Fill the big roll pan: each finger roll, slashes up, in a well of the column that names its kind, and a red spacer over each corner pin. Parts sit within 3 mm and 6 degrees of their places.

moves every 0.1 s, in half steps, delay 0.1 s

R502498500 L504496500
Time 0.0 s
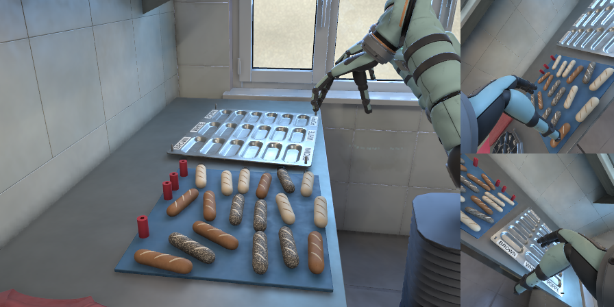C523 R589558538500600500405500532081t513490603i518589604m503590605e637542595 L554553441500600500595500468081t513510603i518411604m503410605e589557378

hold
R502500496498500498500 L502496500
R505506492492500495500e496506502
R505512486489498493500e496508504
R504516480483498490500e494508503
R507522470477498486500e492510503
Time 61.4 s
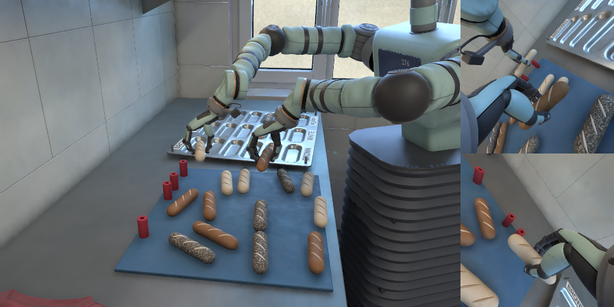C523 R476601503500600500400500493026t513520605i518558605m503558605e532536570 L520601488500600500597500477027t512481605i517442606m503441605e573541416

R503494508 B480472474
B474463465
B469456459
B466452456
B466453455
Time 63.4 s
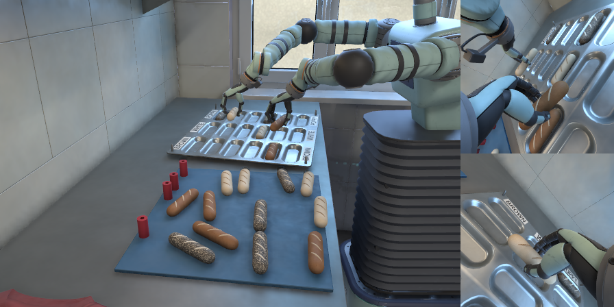C523 R500602590500600500402500519026t513520605i518558605m503558605e571536641 L538602562500600500589500455027t512480604i517442606m503441605e571542479

R542540540500508500500 L539540421500472500500
R537544534500506500500 L532542435500476500500
R524538520500504500500 L522538458498484500500
R511526511 L510528479498492500500
R506516505 L503516494
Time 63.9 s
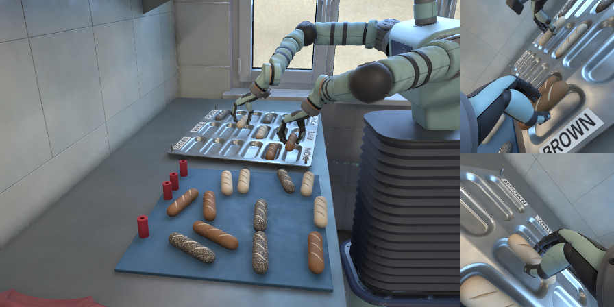C523 R509613598499600500403499525026t513520605i518558605m503558605e573540649 L546613545499600500597501475027t512480604i517442606m503441605e577548467

R504506502 L502506500
R502500500 L504500502
hold
hold
hold
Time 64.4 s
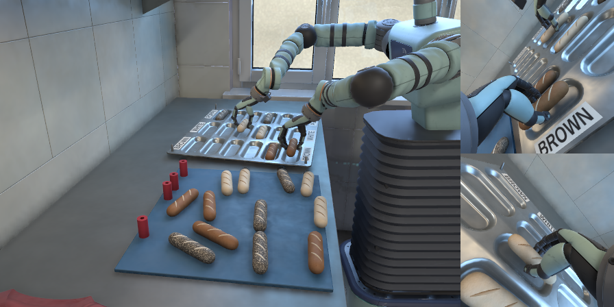C523 R509616599499600500403499525026t513520605i518558605m503558605e573541649 L547615544499600500597501476027t512480604i517442606m503441605e578550467

R504504500t501503499i500498500 L502506502t500498500
R504514500 L504514504
R504516502t501502500 L504516504
R504514502i500499500 L502514500t500499500i500502500
R502508500t500501500m500499500 L502508500i500501500
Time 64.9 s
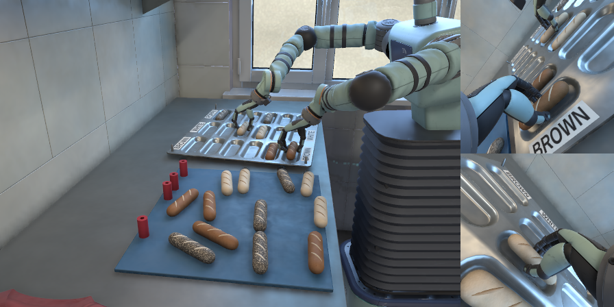C523 R509619599499600500403499525026t513520605i518558605m503558605e573543649 L547619545499600500597501476027t512481605i517442606m503441605e578552468

Rt499500500i500501500m500501500 Lt500501500i500499500m500499500
Rt500499500i500502500m500502500 Li500498500m500498500
Rt500498500i500503500m500503500 Lt500502500i500498500m500497500
R502494500m500504500 L502494500t500501500i500496500
R502490500 L502490500
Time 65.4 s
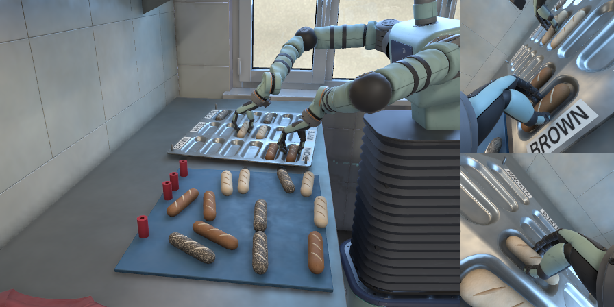C523 R509620599499600500403499525029t513518605i518560605m503558605e573544648 L547620545499600500597501476030t512482605i517440606m503439605e578553468

R502474500t500495500i500505500m500508501 L502474500t500505500i500494500m500495500e496480502
R504456500m500506500 L502456500m500496500e496468500
R504438502m500503500e502460504 L504440500e498460496
R502428502 L504430500i500499500
R502434500 L502436500t501500500
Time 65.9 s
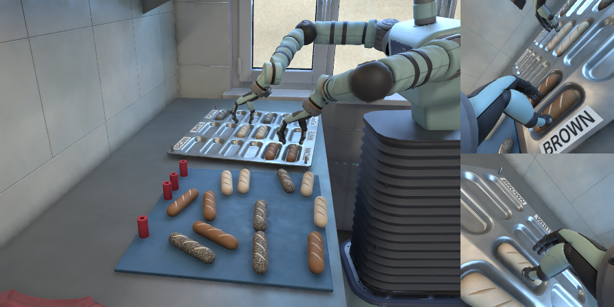C523 R509610599499600500403499525040t513513605i518565606m503566605e573538650 L547609545499600500597501476040t512487605i517434606m503435605e577546467

R502450500 L500452500
R502472500 L502474502
L502490502
hold
hold
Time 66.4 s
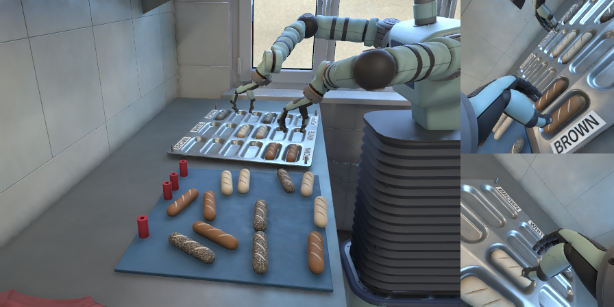C523 R509601599499600500403499525040t513513605i518565606m503566605e574532651 L547601545499600500597501476040t513487605i517434606m503434605e578540467

B500500501
B501505509
B503513523
B506521539
B507528552
B508533562
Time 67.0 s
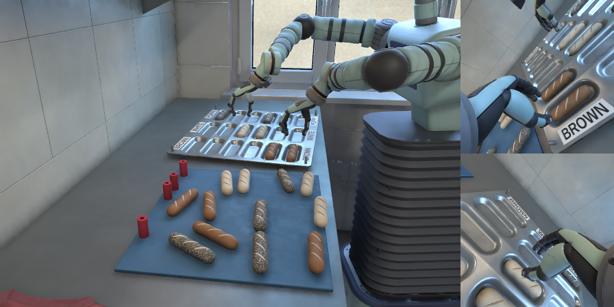C523 R506601585499600500402499518040t513513605i518565605m503566605e567532640 L547601533499600499598501483040t513487605i517434606m503434605e583540456

B508535566
B508535566
B507533561
B506528552
B505521539
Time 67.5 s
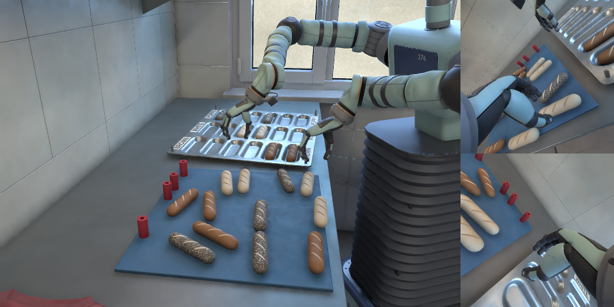C523 R503601526499600500400499494040t513513605i518565605m503566605e548532595 L555601486499600500600501507040t513487605i517434606m503434605e608540421

B503512523
hold
hold
hold
hold
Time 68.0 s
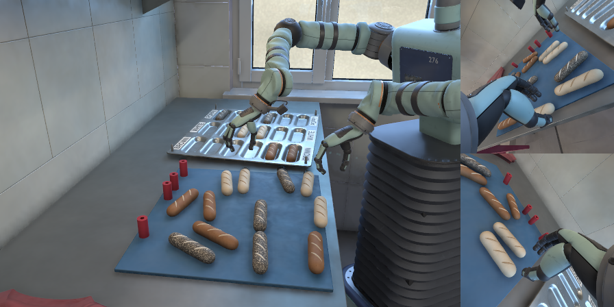C523 R505601508499600500401499487040t513513605i518565606m503566605e545532581 L560601472499600500599501514040t513487605i517434606m503434605e618540411

hold
hold
hold
hold
R516496497 L497496494500504500500
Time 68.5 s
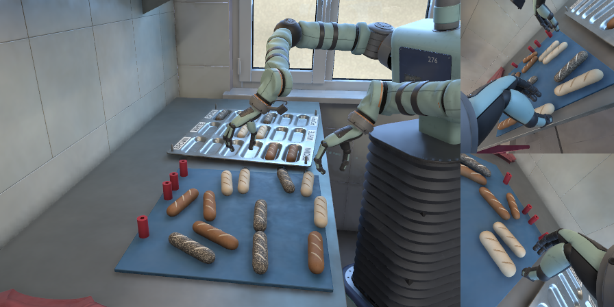C523 R505601508499600500401499487040t513513605i518565606m503566605e545532580 L560601472499600500599501514040t513487605i517434606m503434605e618540411

R535496489500502500500 L492498481500510500500
R554496479 L485498468500518500500
R569498472500502500500 L482496460500522500500
R577498471500504500500 L480496456500524500500
R575496471 L478498458500524502500
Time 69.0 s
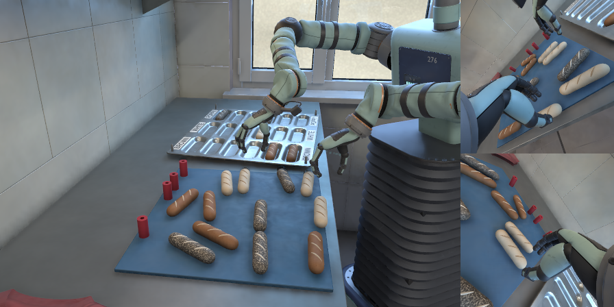C523 R516601504499600500401499488040t513513605i518565606m503566605e545531577 L557601465500600500600500502040t513487605i517434606m503434605e623539407

R571498474500502500500 L478496460500522502500
R562502478500502500500 L481500464500520500500
R546522484 L486520475500516500500
R531540491500502498500 L491538485500510502500
R514542495 L497540494
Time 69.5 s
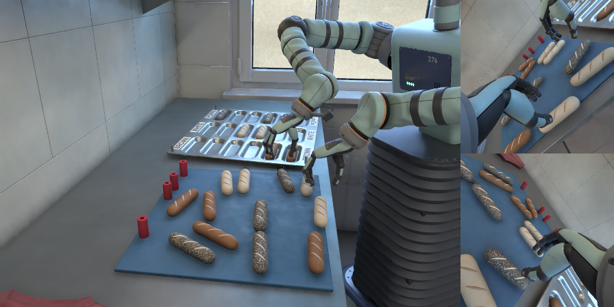C523 R533604497499600500400499490040t513513605i518565606m503566605e547530567 L551604455500600500598500482040t513487605i517434606m503434605e629539405

R506534501 L500532500
R502520504 L502516502
R502506504 L502504502
R502498502
hold
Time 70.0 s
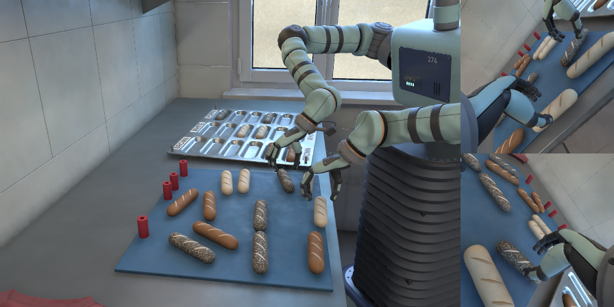C523 R535612496500600500400500491040t513513605i518565605m503566605e547535565 L550611454499600500598501481040t513487605i517434606m503434605e629543405

L502498502
hold
R502500502 L502498504
R502512498 L504510502500502500500
R504524496 L506524501
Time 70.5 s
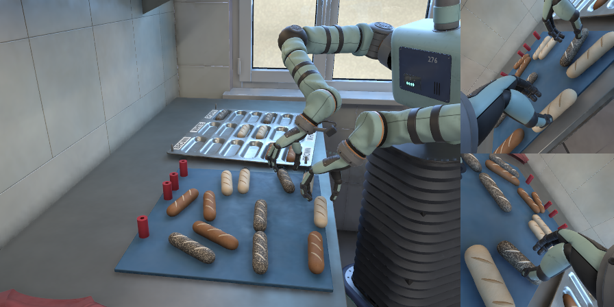C523 R535612496500600500400500491040t513513605i518565606m503566605e547536565 L550612454499600500598501481040t513487605i517434606m503434605e629544405

R504532498e503522488 L504532500500502500500
R502532500 L502532502
R500522502 L502524502
R502512502t500504500i500497500m500497500 L502512504t500497500i500504500m500503500
R502504502t500506500i500495500m500495500 L502504504t500495500i500506500m500505500
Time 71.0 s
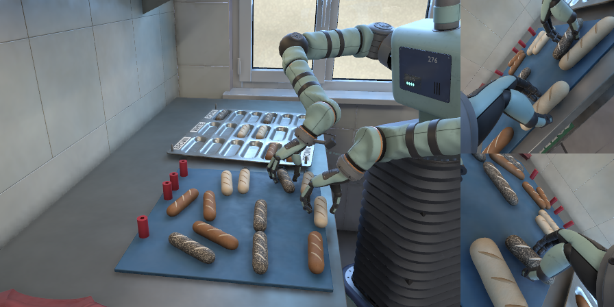C523 R535620495500600500400500491040t513513605i518565606m503566605e548541562 L551620454499600500598501479040t513487605i517434606m503434605e628549405

R502500502t500506500i500495500m500495500 Lt500495500i500506500m500505500
Rt500505500i500494500m500495500 Lt500495500i500507500m500505500
Rt500505500i500494500m500495500 Lt500496500i500507500m500505500
Rt499500500i500499500m500495500 Lt500501500i500503499m500505500
Rt500504499i500498499m500499499 Lt500497499i500504498m500500499
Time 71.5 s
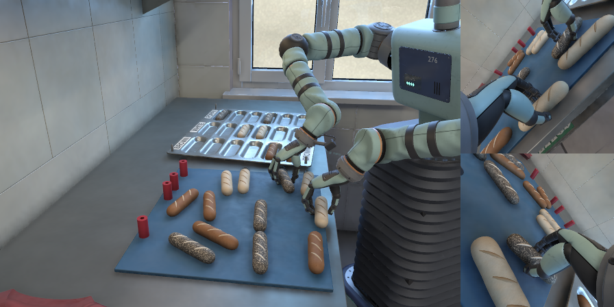C523 R535621495500600500400500491027t513519605i518558606m503559606e548542562 L551621454499600500598501479028t513483605i518442606m503441606e628549406

Lt500495499i500503499
R502496502t500506499i500497500m500499500 Li500503500m500499500
R502490502m500498500 L502490502m500501500
R502482502 L502482502
R502464502 L502466502
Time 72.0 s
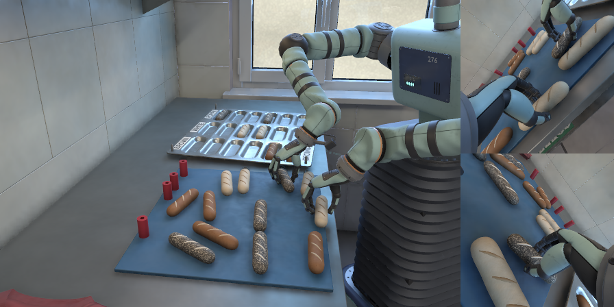C523 R535620495500600500400500491026t513520605i518558606m503559606e548541562 L551620454499600500598501479027t513482604i518443606m503441605e628549405

R502446502 L502448502
R502434504 L502436502e500458498
R502432502 L502432502e498454500
R502440502 L502440502
R500454502 L502456502
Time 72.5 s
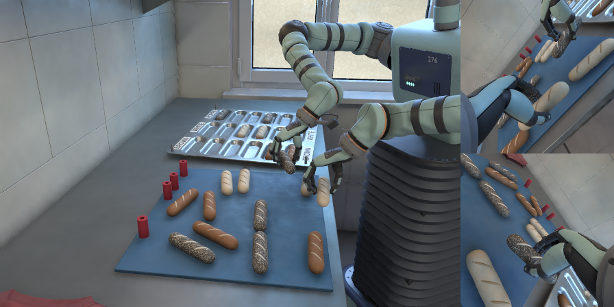C523 R535606495499600500400499491025t513520605i518558606m503558606e547532565 L551605454499600500598501479027t513482604i518443606m503442605e630540404

R500472502 L500474502
hold
hold
hold
B501499497
B502496488
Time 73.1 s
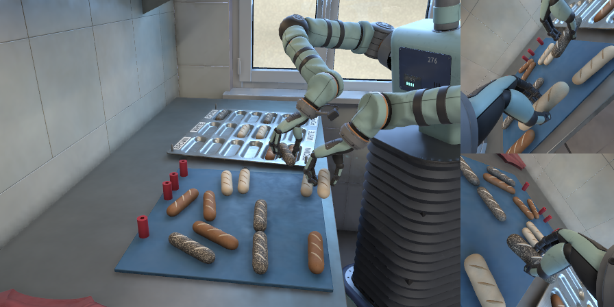C523 R535601495500600500400500491025t513521605i518558606m503558606e548528566 L551601453499600500598501479027t513482604i518443606m503442605e630537404

B505490475
B508485463
B510481451
B511477441
B512474434
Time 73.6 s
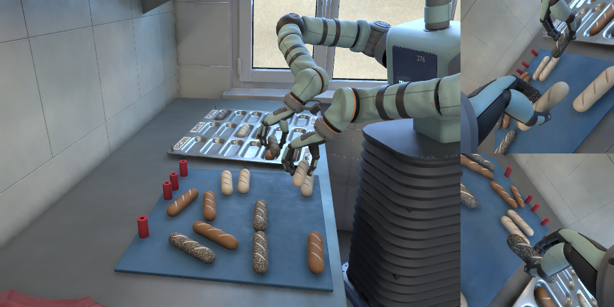C523 R526601514500600500400500502025t513521605i518558606m503558606e546528583 L537601471499600501595501469027t513482604i518443606m503442605e610537414

B513472429
B514471426
Lt502496499 B514470426
B513471428
B512473432
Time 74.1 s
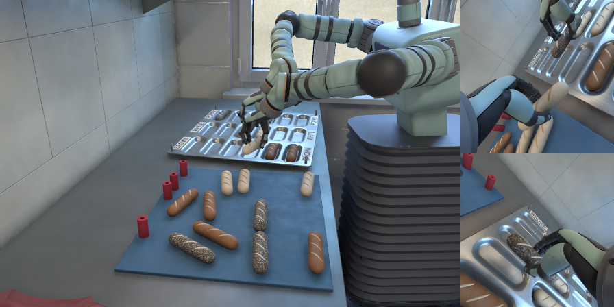C523 R514601564500600500404500529025t513521605i518558606m503558606e552528625 L513601520499600501583501444026t513481604i518443606m503442605e568537445

L506494501 B511476438
Lt500497500 B510480447
B509484458
Rt501503499i499497499 B506488470
B503493482
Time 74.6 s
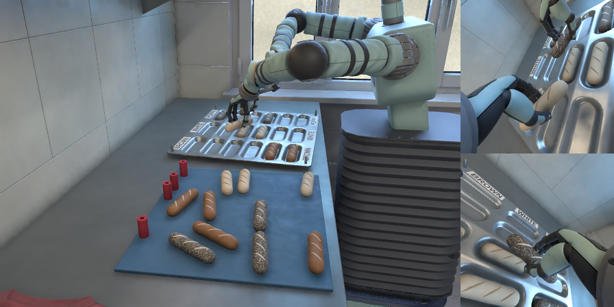C523 R515601607500600500413500549025t513521605i518558606m503558606e565528657 L504601564499600500569501428026t514481604i518443606m503442605e541536477

hold
hold
hold
hold
hold
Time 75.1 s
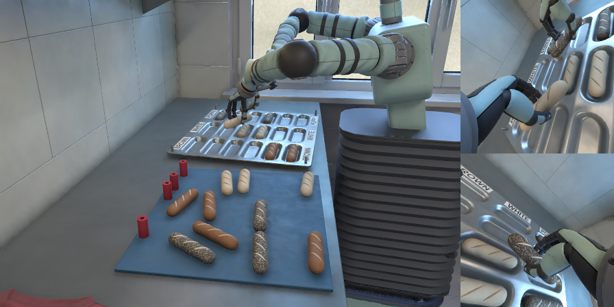C523 R516601612500600500415499552025t513520604i517557605m503558605e567528662 L504601569499600501567501425026t514481605i518443606m503442605e538536483

hold
hold
hold
R505496511500496500500 L493496515500494500500
R508496527500492500500 L481496534500486500500
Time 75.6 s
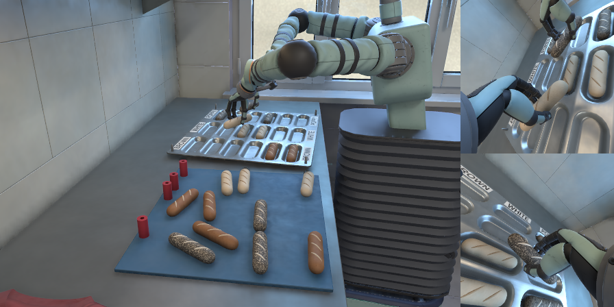C523 R515601612500600500415500552025t513520604i517557605m503558605e567528661 L504601570499600501567501425026t514481605i518443606m503442605e538537483

R510498543500488500500 L465496555500476500500
R511498555500484500500 L455496572498468500500
R513496559500480500500 L453496578500466502500
R515498558500480500500 L451498578500466502500
R515506556500482500500 L451504576500466502500
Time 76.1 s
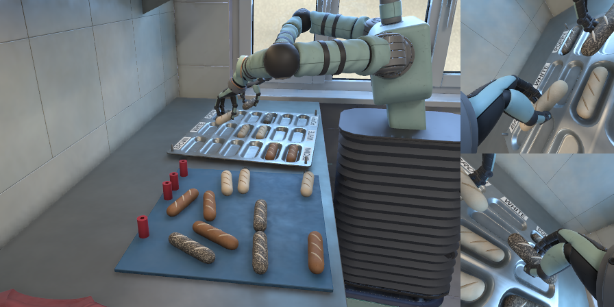C523 R517601624500600500408500540025t513520604i517557605m503558605e574529674 L493601585500600500582500443026t514481605i518443606m503442605e530540500

R513516555500482500500 L451516574500466502500
R511530553500482500500 L453530570500468502500
R510542547500484500500 L460540563500472502500
R509544535500490500500 L472542546502478502500
R506538521500494500500 L481536528502486502500
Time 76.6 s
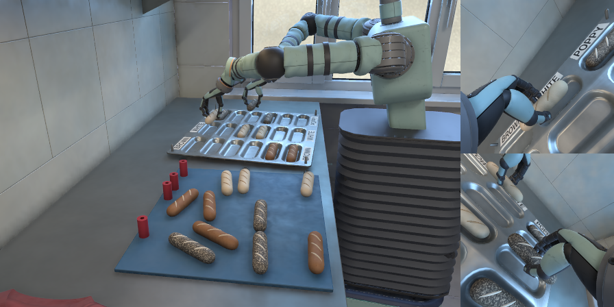C523 R520608639500600500403500524025t513520604i517557605m503558605e585534688 L480608604500600499595499469026t514481605i518443606m503442605e528547528

R503524506t499503500 L493526511
R502512500 L500514500t499497499
R502506498e494502495 L502506498500498500500
L502500498500498500500e501500510
Le501496506
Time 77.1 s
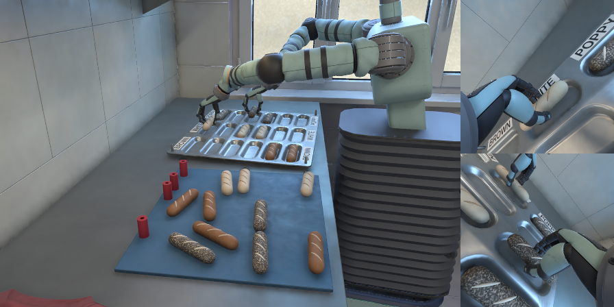C523 R521616642500600500402500521025t512520605i517557605m503558605e586538689 L477615609500600500597500476026t513481604i518443606m503442605e530552536

hold
L502496498
hold
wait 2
R502496496 L502496496
R500496496
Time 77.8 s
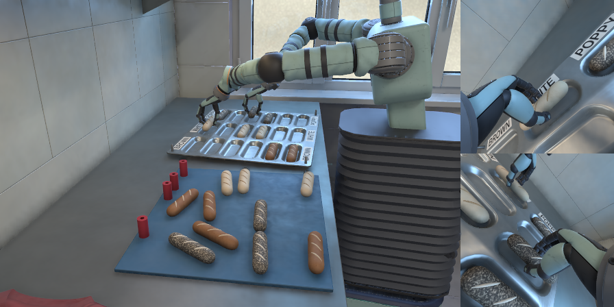C523 R521616642500600500402500521025t512520605i517557605m503558605e586538689 L477615609500600500597500476026t513481604i518443606m503442605e530551536

hold
hold
hold
R502506496500502500500t501503499 L502504498500498500500t501498500
R502514496500504500500i501498500 L502512498500496500500
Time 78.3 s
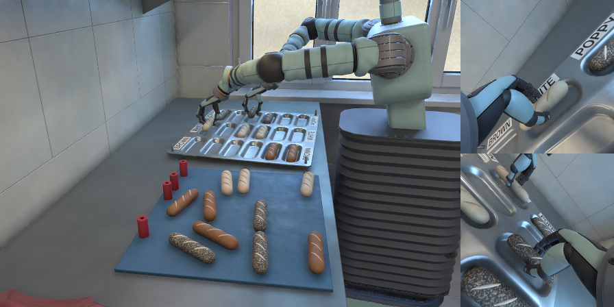C523 R520616641500600500402500522025t512520605i517557605m503558605e585538689 L477616608500600500597500476026t513481604i518443606m503442605e530551536

R502516498 L502514498500496500500
R502514498t500502500i500499500 L502514498t500498500i500502499
R502508498t500501500m500499500 L502508498t500499500i500501500
R502502498t500499500i499500500m500501500 L502502498t500501500i500499500m500499500
Rt500499500i500501500m500502500 Li500498500m500498500
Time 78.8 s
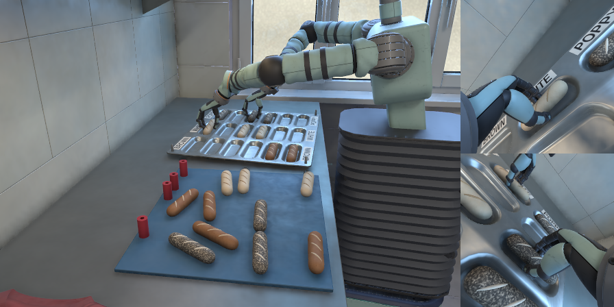C523 R520620641500600500403500523026t513519605i518557606m503557605e585541688 L477620608500600500598500478027t513482605i518443606m503442605e531554538

R502496498t500498500i500502500m500503500 L502496498t500502500i500498500m500497500
R500494498t500497500i500503500m500504500 L502492498i500498500m500497500
R500490500 L502488498t500501500i500498500m500497500
R502474500t500493500i500507499m500508500 L502474498t500504500i500492500m500494501
R502456498t500495500 L504456498
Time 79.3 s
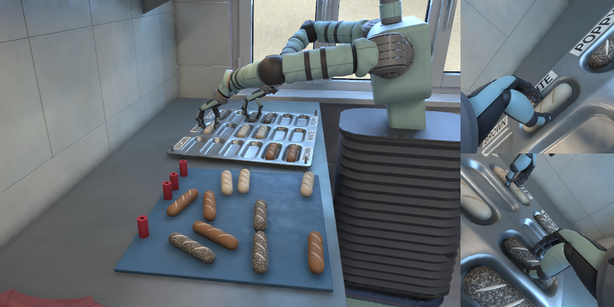C523 R520619641500600500403500523032t513517604i517561606m503561605e585541688 L477618608500600500598500478032t513484604i518440606m503439605e531553538

R502438498t500497500i500504500m500504500 L504438498i500495499m500497500
R502428498 L502428498t500501500
R502434498m500499500 L502436498
R502450498e504468498 L502452498i500501500
R500472500e500482498 L502474498
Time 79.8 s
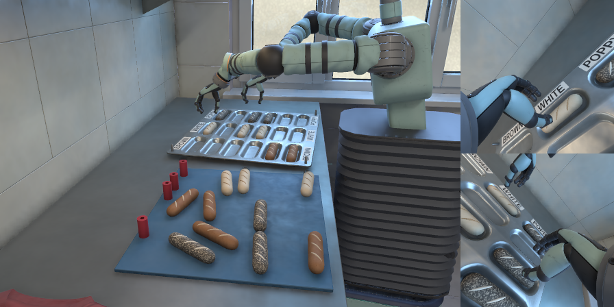C523 R521603641500600500403500523041t513513604i518566606m503566605e587532690 L477603608500600500598500479041t513487604i518434605m503435605e529546535

Re498496498 Le500494504
hold
R502496498
hold
hold
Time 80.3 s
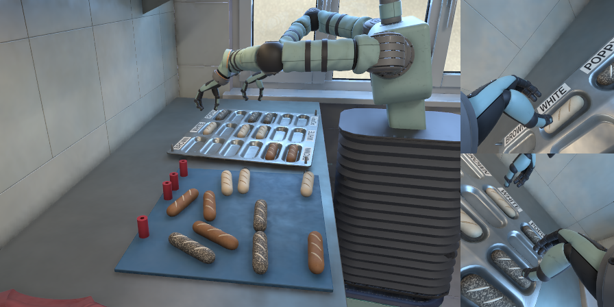C523 R520601641500600500403500523041t513513604i518566606m503566605e587529690 L477601608500600500598500478040t513487604i518435605m503435605e529543535

R504510500500504500500t500505500i500494500m500495500 L502496498
R508526501500506500500
R506538501t500505500i500494500m500495500
R504546498t500504500i500495500m500495500
R502536498t500504500
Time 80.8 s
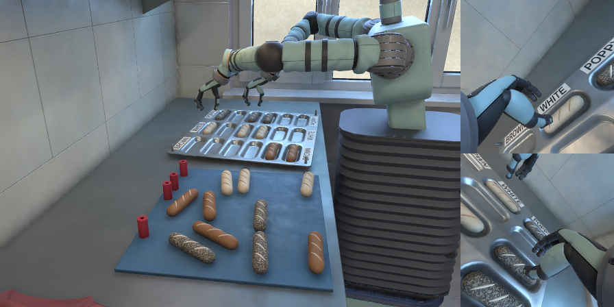C523 R521608641500600500403500526030t513517605i517559606m503560605e587533689 L477601608500600500598500478040t513487604i518435605m503435605e529543535

R502522498t500502500m500499500
R502510500t500504499i500496499m500499500
Rt500502500i500500499
R502498498t500502500i500499500
Rt500506499i500497499m500498499
Rt499500500i500501500m500499500
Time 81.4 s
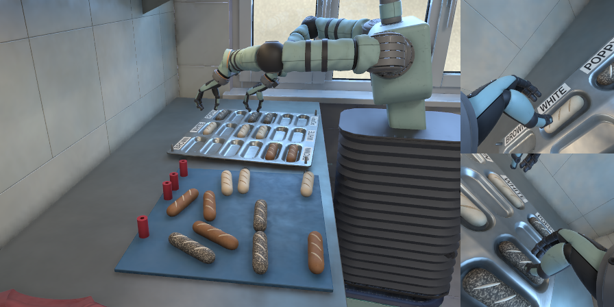C523 R521613641500600500403500526022t513522604i517556605m503557605e586537689 L477601608500600500598500478040t513487604i518435605m503435605e529543535

Rt500499500
R502498498m500501501
R502508498
R502520498
R502522498
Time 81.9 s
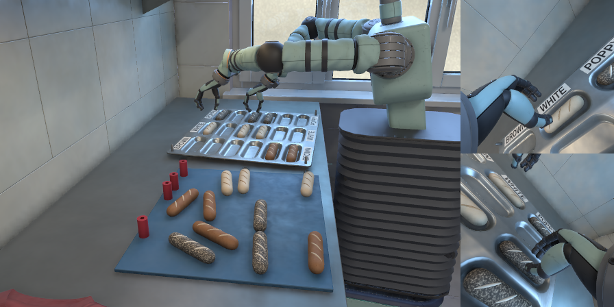C523 R521614641500600500403500526022t513522604i517556605m503557605e586538689 L477601608500600500598500478040t513487604i518435605m503435605e529543535

R502516498
R502510498
R502504498
R500500500
hold
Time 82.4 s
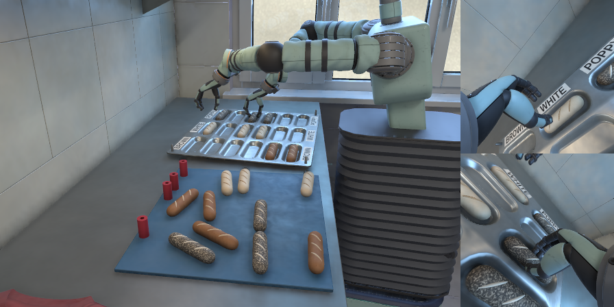C523 R521619641500600500403500526022t513522604i517556605m503557606e585541688 L477601608500600500598500478040t513487604i518435605m503435605e529543535

R498498502
R498496502m500500499
R500492502
R500486500t500497501i500503501m500503500e498490498
R502474498t500491500i500509500m500509500e498480498
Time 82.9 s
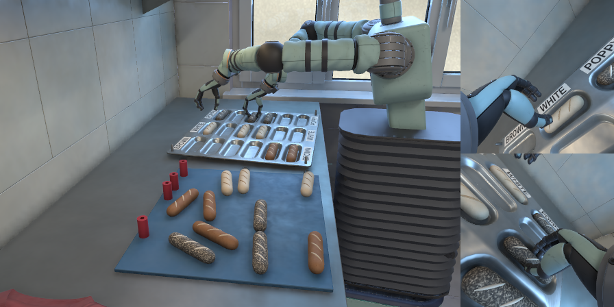C523 R521619642500600500403500526022t513522604i517556605m503557605e585541689 L477601608500600500598500478040t513487604i518435605m503435605e529543535

R502458498
R502442498i500506500
R502432498
R502440498
R502454498
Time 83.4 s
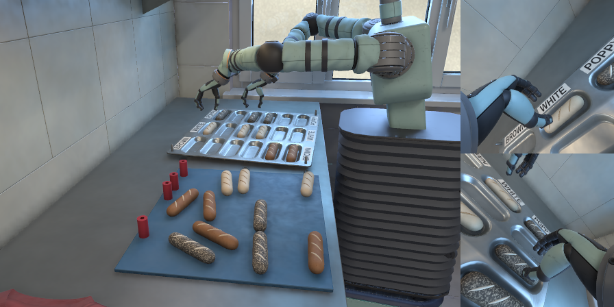C523 R521607642500600500403500526040t513513604i518566605m503566605e587533690 L477601608500600500598500478040t513487604i518435605m503435605e529543535

R502472498
hold
hold
hold
B500502503
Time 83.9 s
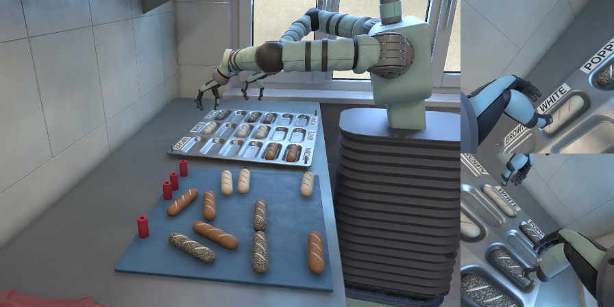C523 R521601642500600500403500526040t513513604i518566605m503566605e588529690 L477601608500600500598500478040t513487604i518435605m503435605e529543535

B500510514
B499520528
B498530542
B497539553
B497545562
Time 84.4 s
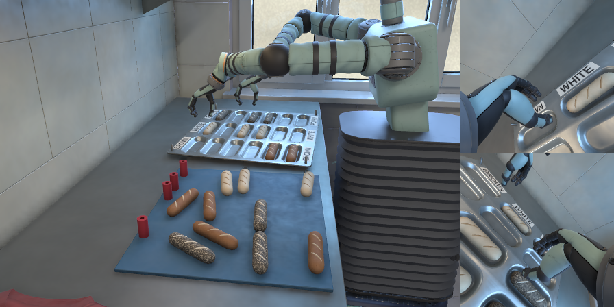C523 R512601620500600500401500516040t513513604i518566605m503566605e576529677 L472601582500600499599500488040t513487604i518435605m503435605e530543518

B496549569
B496551572
B496551571
B496548568
R502496500 B496543561
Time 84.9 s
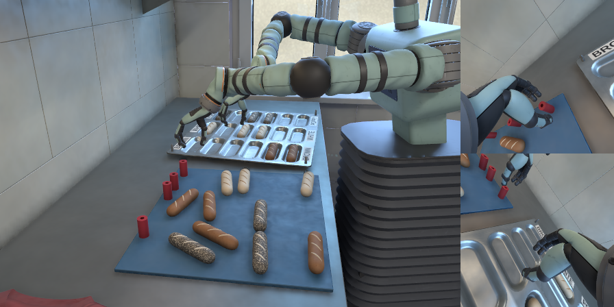C523 R500601556500600500401500490040t513513604i518566605m503566605e548529631 L471601510500600500599500515040t513487604i518435605m503435605e543543464

B497536551
B498527538
B499517524
B500507510
hold
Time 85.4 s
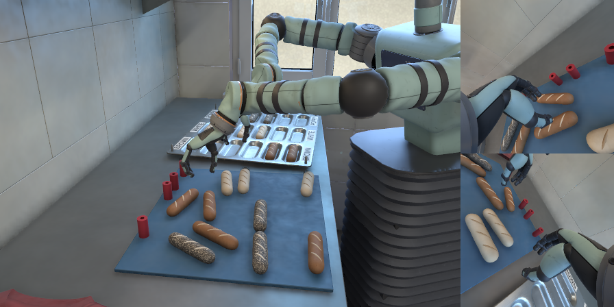C523 R501601519500600501403500475040t513513604i518566605m503566605e536529596 L479601469500600500596500529040t513487604i518435605m503435605e560543432

hold
hold
hold
hold
R499496488500502500500 L508496483500494500500
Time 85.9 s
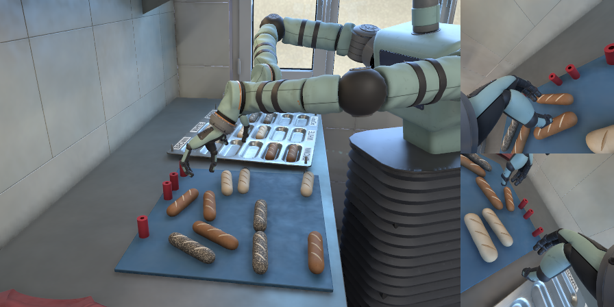C523 R501601520500600500403500475040t513513604i518566605m503566605e535529595 L479601470500600500596500529040t513487604i518435605m503435605e560543431

R496498476500506500500 L511496467500486500500
R494498461500510500500 L515498445500478500500
R491496449500512500500 L521498428500470500500
R489496443500512502500 L521496422500468500500
R489496441500512502500 L521496422500468500500
